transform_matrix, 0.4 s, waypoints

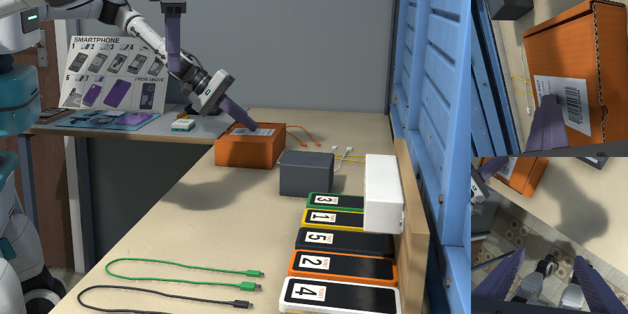R 439 -113 309, 0 35 -94, 0 -94 -35, 80. L 668 176 84, 74 -30 -61, -56 23 -79, 0. Base. Camera 376 -1318 441, 15 95 -28, 99 -16 0
right matrix: 1.000 -0.004 0.005 0.439 -0.006 -0.939 0.345 -0.113 0.003 -0.345 -0.939 0.309; gripper: 0.080
left matrix: -0.380 -0.561 0.735 0.668 -0.925 0.233 -0.301 0.176 -0.002 -0.794 -0.608 0.084; gripper: 0.000
base: 0.000 0.000 0.000

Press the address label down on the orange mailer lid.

right matrix: 1.000 -0.005 0.004 0.440 -0.006 -0.939 0.345 -0.113 0.002 -0.345 -0.939 0.309
left matrix: -0.379 -0.566 0.732 0.698 -0.925 0.234 -0.298 0.164 -0.002 -0.791 -0.612 0.091
